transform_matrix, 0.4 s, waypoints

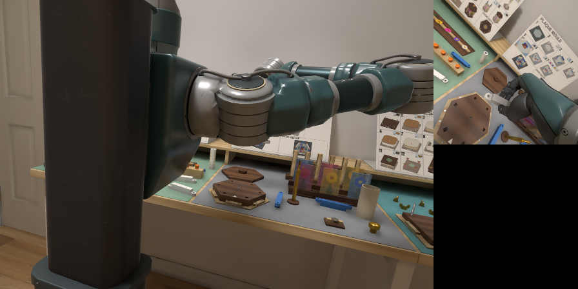R 470 -135 203, 1 0 -100, 98 22 0, 12, tips 15 31 124, 24 57 126, 6 59 125, -10 43 56, -22 41 51. Base. Camera -368 -243 334, 95 25 -20, 28 -95 10
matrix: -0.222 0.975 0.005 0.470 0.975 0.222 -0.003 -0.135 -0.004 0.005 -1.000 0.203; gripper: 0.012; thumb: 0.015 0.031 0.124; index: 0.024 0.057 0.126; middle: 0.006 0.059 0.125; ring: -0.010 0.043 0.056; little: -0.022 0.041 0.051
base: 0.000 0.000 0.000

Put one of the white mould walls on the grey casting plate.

matrix: -0.213 0.977 0.007 0.470 0.977 0.213 -0.004 -0.134 -0.005 0.006 -1.000 0.202; gripper: 0.000; thumb: 0.017 0.039 0.122; index: 0.023 0.051 0.124; middle: 0.006 0.055 0.123; ring: -0.011 0.042 0.056; little: -0.021 0.041 0.051
base: 0.002 0.115 0.103
